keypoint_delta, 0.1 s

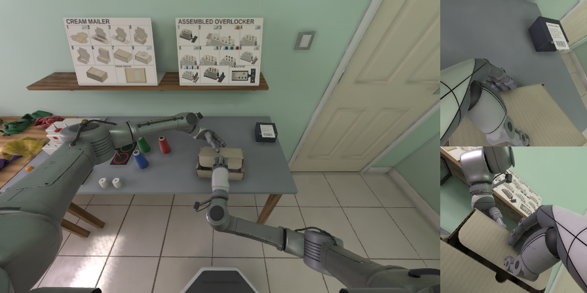R -4 579 429, 7 55 83, 4 -83 55, 21, tips 17 38 132, 24 74 134, 7 77 134, -11 76 131. L 3 575 550, 69 49 -53, -25 -52 -81, 84, tips 11 -3 134, 25 -99 136, 8 -107 134, -10 -112 130. Base. Head 0 46. Camera 1449, 0 72 69, 100 0 0

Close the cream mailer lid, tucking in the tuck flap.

R501503503499511493500491507t498487503i501502502m500498502r500501500 L501505497501497501499496491t500501500i500499500m497511501r498516502 B500500500
